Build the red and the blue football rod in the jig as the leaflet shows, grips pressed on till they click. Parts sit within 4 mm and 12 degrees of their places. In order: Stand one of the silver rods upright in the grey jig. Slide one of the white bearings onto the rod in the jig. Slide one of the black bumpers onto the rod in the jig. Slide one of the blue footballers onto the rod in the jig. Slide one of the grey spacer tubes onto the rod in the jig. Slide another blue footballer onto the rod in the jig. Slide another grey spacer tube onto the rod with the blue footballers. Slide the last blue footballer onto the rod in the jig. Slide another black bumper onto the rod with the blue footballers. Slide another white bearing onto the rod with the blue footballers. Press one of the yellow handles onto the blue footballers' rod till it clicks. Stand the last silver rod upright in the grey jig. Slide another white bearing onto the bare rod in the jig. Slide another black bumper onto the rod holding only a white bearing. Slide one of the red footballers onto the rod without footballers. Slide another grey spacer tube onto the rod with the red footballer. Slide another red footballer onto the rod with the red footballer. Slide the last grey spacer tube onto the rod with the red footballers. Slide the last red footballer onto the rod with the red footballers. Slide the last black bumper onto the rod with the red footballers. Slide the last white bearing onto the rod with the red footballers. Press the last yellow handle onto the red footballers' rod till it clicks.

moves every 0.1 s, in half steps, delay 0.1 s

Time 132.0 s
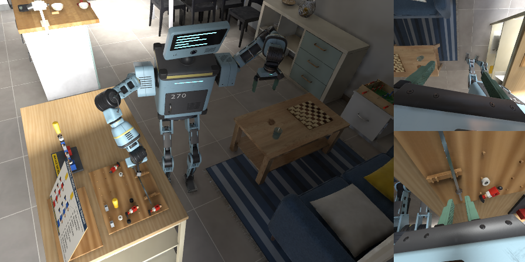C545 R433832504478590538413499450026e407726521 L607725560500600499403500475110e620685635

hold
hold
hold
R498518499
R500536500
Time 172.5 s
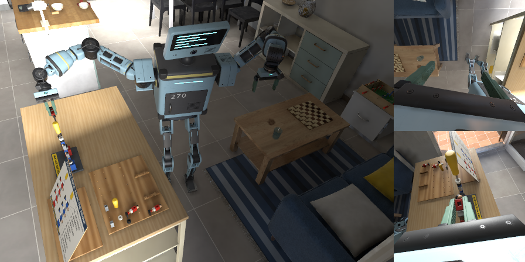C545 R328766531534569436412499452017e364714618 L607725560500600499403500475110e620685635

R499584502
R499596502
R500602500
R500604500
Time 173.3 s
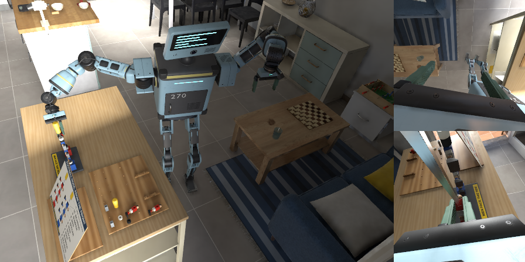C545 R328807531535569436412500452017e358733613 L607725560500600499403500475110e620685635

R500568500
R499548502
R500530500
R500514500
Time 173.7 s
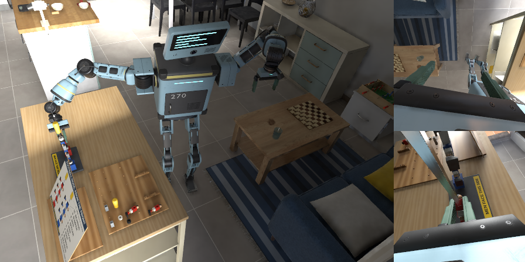C545 R328823531535569436412500452017e356742608 L607725560500600499403500475110e620685635

R500504500502500501512
hold
hold
hold
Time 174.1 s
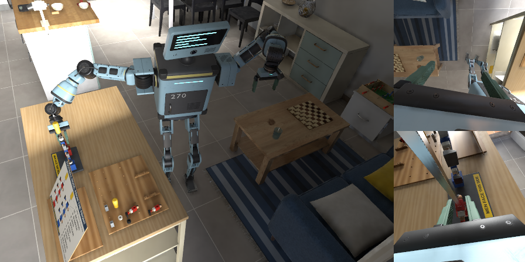C545 R328825531534569437412500452028e356743608 L607725560500600499403500475110e620685635

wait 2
R492490516
R481478533
R474470547
R474464552
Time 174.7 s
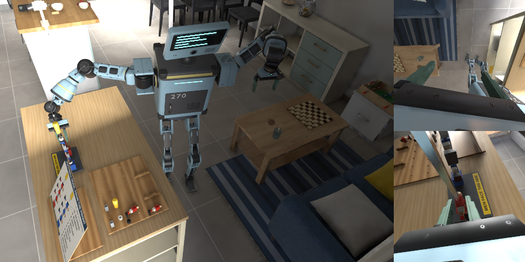C545 R326822535534569437412499452029e356741610 L607725560500600499403500475110e620685635

R487466547500498500500
R507472539500496500500
R543476526504490502500
R578480510505484503500
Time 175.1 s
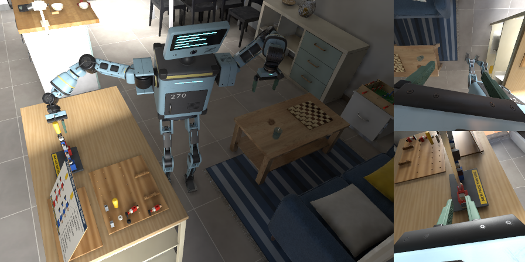C545 R323815545535569437413499451029e358737617 L607725560500600499403500475110e620685635

R603484496507476504500
R615488485510472507500
R620492471510470507500
R616492462510468507500
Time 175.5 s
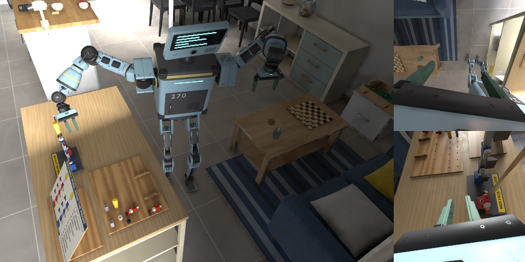C545 R344811545542574448422499437029e361726621 L607725560500600499403500475110e620685635

R611496453508470506500
R606498446506474505500
R600498436504480505500
R595500427504484505500
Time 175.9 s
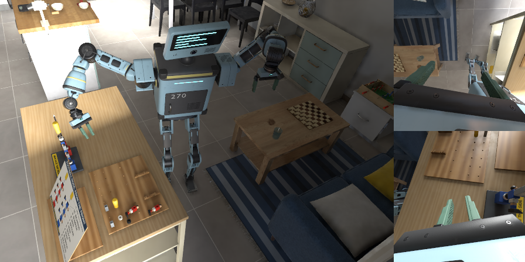C545 R369810535547580462438500421029e361718612 L607725560500600499403500475110e620685635

R590502420
R582504414
R573506405496506498500
R565508398496514495500
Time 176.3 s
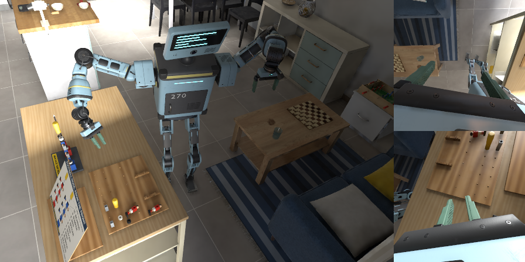C545 R389811517548582468444500417029e359718595 L607725560500600499403500475110e620685635

R555510391495520493500
R546512387493524492500
R536514390492528494500
R525516394492528494500
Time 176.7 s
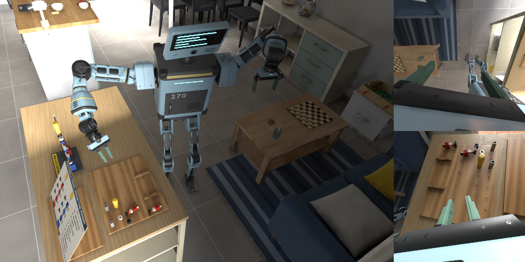C545 R402813493546578459434500425029e359728578 L607725560500600499403500475110e620685635

R517518392490530493500
R511522386489532495500
R503528385489528495500
R496530379491524495500
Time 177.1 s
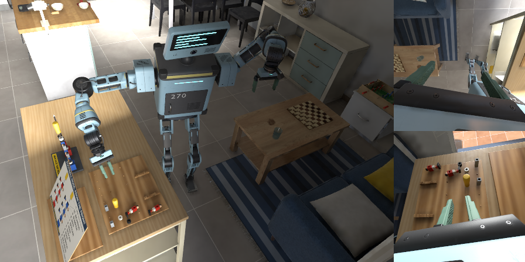C545 R407817469540573444419499441029e361751568 L607725560500600499403500475110e620685635

R493536386494518499500
R492538402
R493538429
R495532457
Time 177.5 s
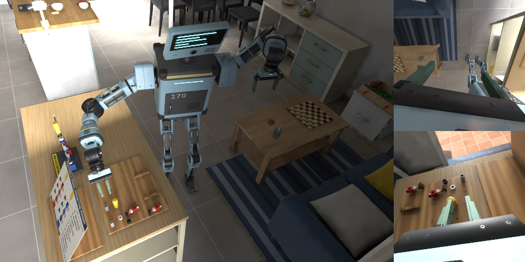C545 R407825445534569436412499452029e373775555 L607725560500600499403500475110e620685635

R495520479
R496508491
hold
R500500500
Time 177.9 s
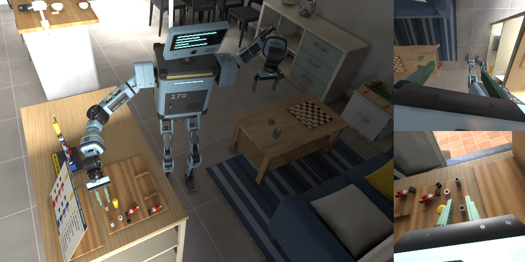C545 R406829439534569436412498452029e379779549 L607725560500600499403500475110e620685635

hold
hold
R500504500
R500518500
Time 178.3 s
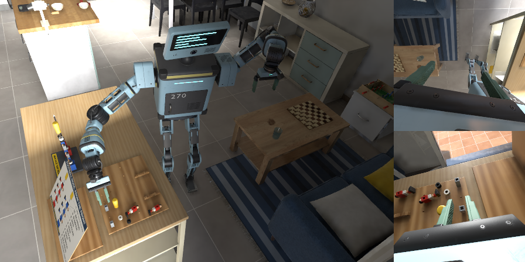C545 R406829439533569436412498452029e379779549 L607725560500600499403500475110e620685635

R500536500
R500548500
R500550500
R500540500
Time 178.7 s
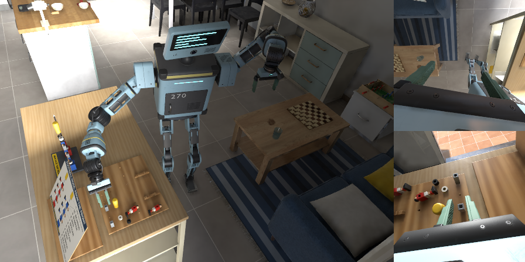C545 R406836439534569436412498452029e382783549 L607725560500600499403500475110e620685635

R500528500
R500514500
R500506500
hold
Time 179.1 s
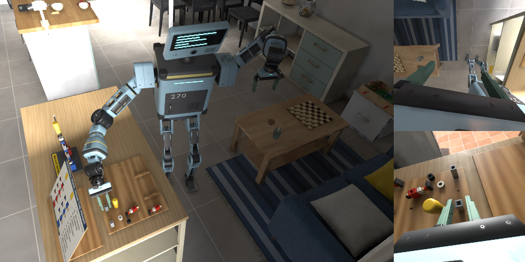C545 R406843439534569436413498452029e385786548 L607725560500600499403500475110e620685635

hold
R500500500500500500471
hold
hold
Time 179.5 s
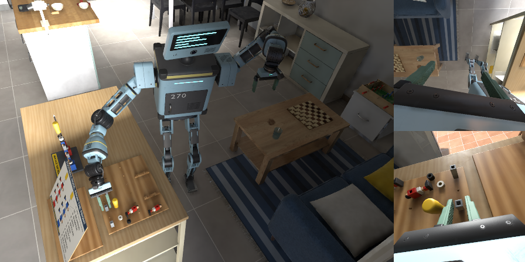C545 R406843439534569436413498452020e385786548 L607725560500600499403500475110e620685635

hold
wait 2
R499480502
R498456508
R492436529
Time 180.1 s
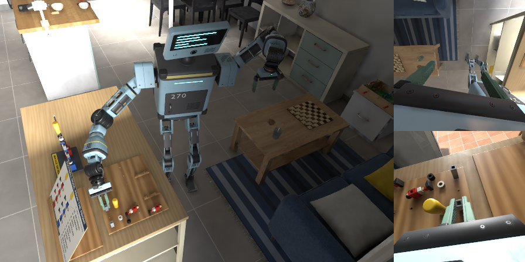C545 R406841439534569436412498452015e384785549 L607725560500600499403500475110e620685635

R487426552
R480418571
R476418582501500498500
R474424583
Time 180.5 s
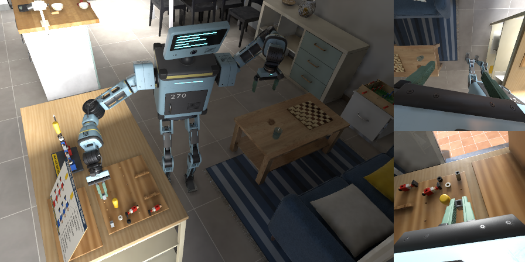C545 R404828447533569436412497452015e370772558 L607725560500600499403500475110e620685635

R473430580
R471432579501496498500e474336543 Le499500502
R467434578e491352549
R456432578500500500500e497390563
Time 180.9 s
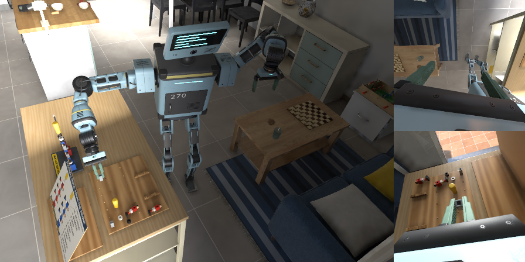C545 R397810467534569437413498451015e360741570 L607725560500600499403500475110e620685635

R450434580
R446432580
R444434579
R438432578
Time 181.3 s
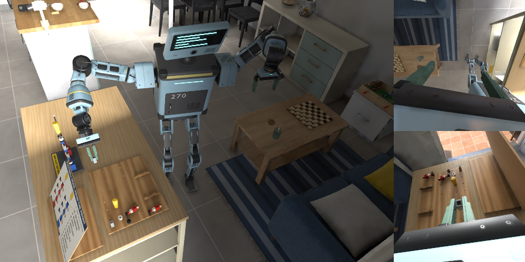C545 R388797483534569436412498452015e359721587 L607725560500600499403500475110e620685635

R434432576
R431432575
R425434572
R423436568
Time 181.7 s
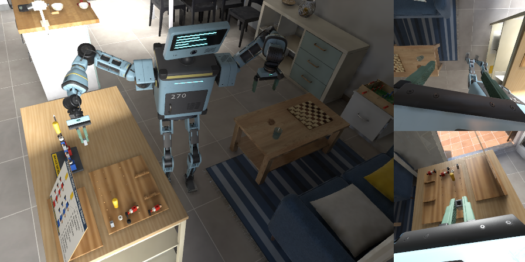C545 R372780502534569436412499452015e361716609 L607725560500600499403500475110e620685635

R420436565
R416438560
R412440558
R409444555
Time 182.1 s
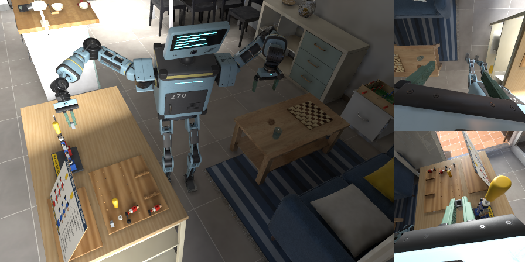C545 R355767517534569436412499452015e365716622 L607725560500600499403500475110e620685635

R407450551
R413464543
R427480533
R448498518
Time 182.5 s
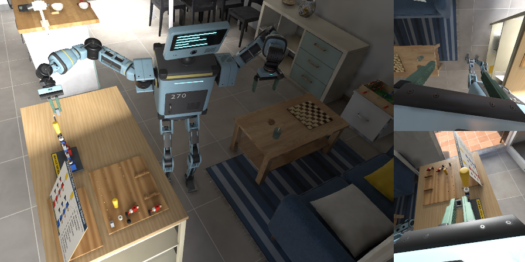C545 R337757528534569436412499452015e364717623 L607725560500600499403500475110e620685635

R474518507
R490526502
R497524501
R500520500
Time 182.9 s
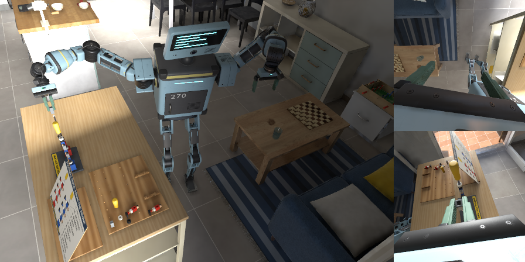C545 R328758531534569436412500452015e363720621 L607725560500600499403500475110e620685635

R501520498
R501514498
R500506500
hold
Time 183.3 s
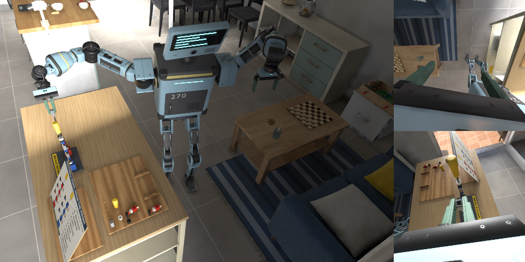C545 R328762531534569436412499452015e362721621 L607725560500600499403500475110e620685635

hold
hold
hold
R500520500
R500544500
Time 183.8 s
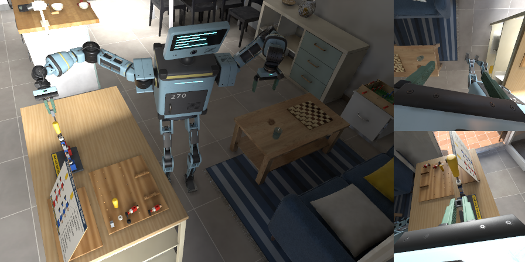C545 R328763531534569436412499452015e362721621 L607725560500600499403500475110e620685635

R500572500
R498594499
R500606500
R500610500
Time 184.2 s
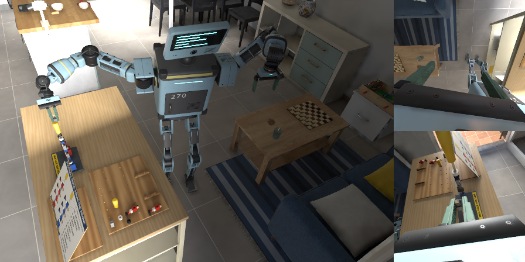C545 R328777531535569436412500452015e361727621 L607725560500600499403500475110e620685635

R500610500
R500608500
R500596500
R500580500
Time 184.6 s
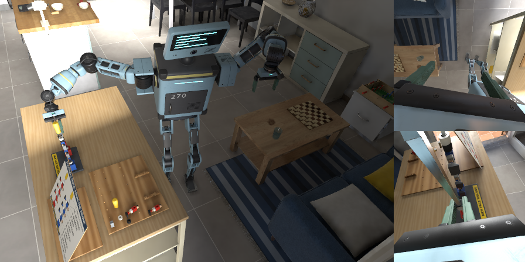C545 R328805531535569436412500452015e359737618 L607725560500600499403500475110e620685635

R499556502
R499534502e499522497
R500516500
R500504500500500500512
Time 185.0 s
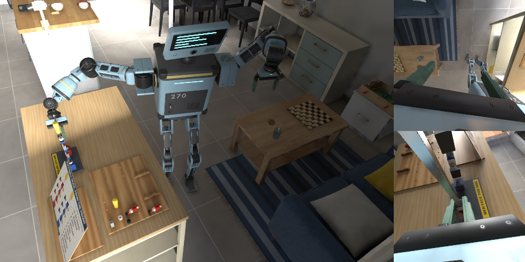C545 R328816531535569436412500452015e358744615 L607725560500600499403500475110e620685635

hold
hold
hold
hold
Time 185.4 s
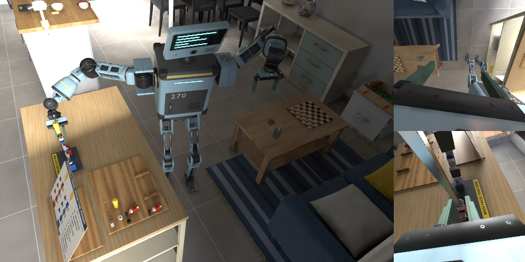C545 R328816531535569436412500452027e358745615 L607725560500600499403500475110e620685635

hold
R493490514
R485480530
R482474540
R490476542500498500500
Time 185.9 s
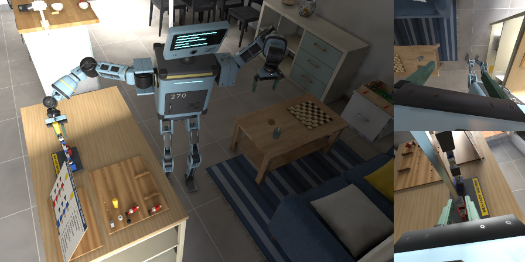C545 R326814535535569436412500452027e358744617 L607725560500600499403500475110e620685635

R522484540500494500500
R555494537500488500500
R588498529502480501500
R612498519502474501500
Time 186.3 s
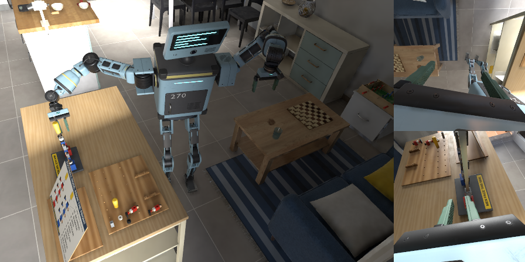C545 R331810543538569438415500448027e361740626 L607725560500600499403500475110e620685635

R622494503502470501500
R622486490502468501500
R616476476502466501500
R609468461503468499500
